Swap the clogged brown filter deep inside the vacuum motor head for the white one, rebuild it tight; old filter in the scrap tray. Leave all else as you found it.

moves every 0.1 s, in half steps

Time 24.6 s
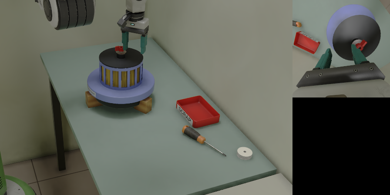C533 R496692628500600500407500536063e419621598

R508500542e518496508
R491500535e507492504
R475498528
R466500516
R462500507
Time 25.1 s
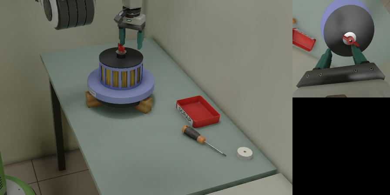C533 R491692636500600500407500536063e420620598

R465500506
R469500507
R473502498500506500500
R474506488500512500500
R483508480500518500500
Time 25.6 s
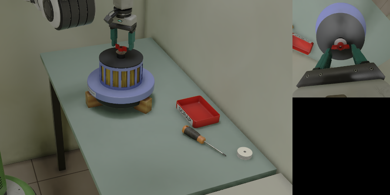C533 R483693635500600500409500541063e413621595

R490506478500520500500
R497502484500520500500e492490498
R497500495500518500500e496492499
R498500499500512500500
hold
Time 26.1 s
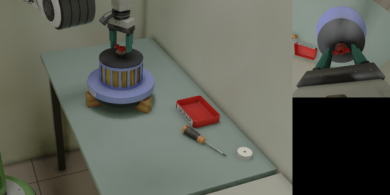C533 R482694632500600500416500555063e411620594

hold
R500500500500500500475
hold
hold
hold
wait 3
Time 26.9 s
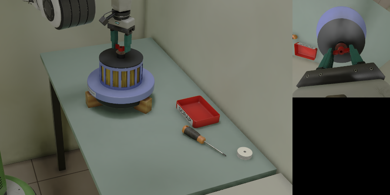C533 R482694632500600500416500555050e411620594

hold
R500498500
R500496500
R500494500
hold
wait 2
